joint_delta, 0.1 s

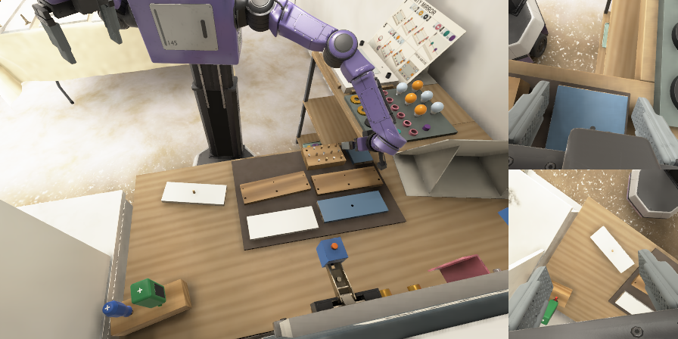R joints 157 -7 30 61 121 127 105, 493 -73 541, -1 -18 -98, -85 51 -8, 94. L joints 60 70 83 44 59 118 -54, 292 649 35, -60 -14 -78, -23 97 0, 93. Torso joints 836. Base. Camera 953 288 799, -56 -5 -83, -6 100 -2

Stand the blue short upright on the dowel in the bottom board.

L490489502483510488501500 B500500500
